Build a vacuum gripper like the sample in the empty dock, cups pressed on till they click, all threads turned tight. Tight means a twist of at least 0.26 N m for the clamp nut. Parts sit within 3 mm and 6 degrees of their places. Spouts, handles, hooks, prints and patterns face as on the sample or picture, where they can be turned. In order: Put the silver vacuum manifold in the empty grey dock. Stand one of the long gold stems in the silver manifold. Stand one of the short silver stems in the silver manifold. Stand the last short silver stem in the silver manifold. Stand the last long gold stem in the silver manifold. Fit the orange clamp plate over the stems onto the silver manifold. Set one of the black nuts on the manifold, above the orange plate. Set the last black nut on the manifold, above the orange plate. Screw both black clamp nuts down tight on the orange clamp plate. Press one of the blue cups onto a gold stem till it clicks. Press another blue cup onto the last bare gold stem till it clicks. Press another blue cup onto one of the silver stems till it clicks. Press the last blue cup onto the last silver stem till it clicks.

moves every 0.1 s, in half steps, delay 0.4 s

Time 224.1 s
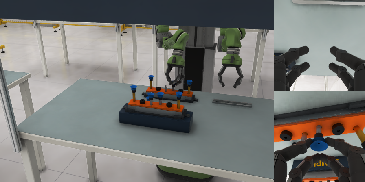C525 R550656615480589459590500456020t518482645i518517645m482505646r482496646e546622713 L614644575486591460595500468040t519528647i518472646m482472646r482528646e634619669

R499500503
hold
Rt500522490i500467483m500467478r500533477
Rt500507498i500489497m500490495r500510495
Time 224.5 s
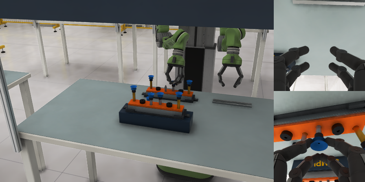C525 R550656615480589459590500456020t518482645i518517645m482505646r482496646e546622713 L614644575486591460595500468040t519528647i518472646m482472646r482528646e634619669

Rt500499500i500500501m500502500r500498500
Rt500499500i500501500m500503500r500497500
Rt500499500i500501500m500503500r500497500
Rt500499500i500502500m500503500r500497500
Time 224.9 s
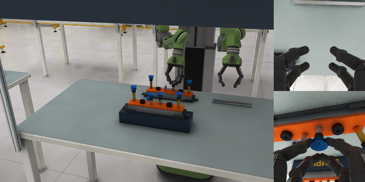C525 R550656615480589459590500456020t518482645i518518646m482505646r482496647e546622713 L614644575486591460595500468040t519528647i518472646m482472646r482528646e634619669

Rt500494500i500506500m500508500r500492500
Rt500488501i500511500m500516500r500484500
Rt501490501i500508500m500517500r500481500
Rt501496501i500503500m500512500r500486500
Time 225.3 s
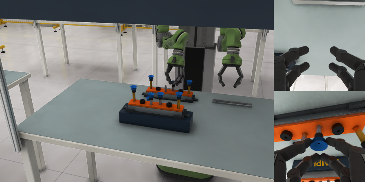C525 R550656615480589459590500456025t518479645i518520646m482509647r482493647e546622713 L614644575486591460595500468040t519528647i518472646m482472646r482528646e634619669

R500496504t500501500i500498500
R502488510t500503500i500498500
R505478515t500504500r500500499
R503464512
